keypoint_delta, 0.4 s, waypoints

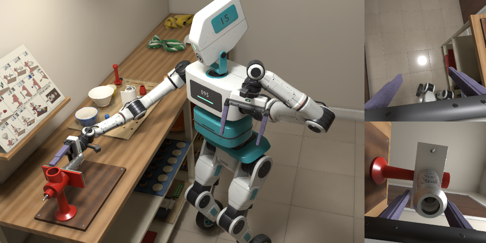R -586 1090 1278, -32 0 -95, 0 -100 0, 84. L 151 941 1254, -22 96 -20, -93 -15 33, 128. Base. Camera 1264, -4 56 82, 100 7 0

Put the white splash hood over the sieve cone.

R521495575502513503500503496
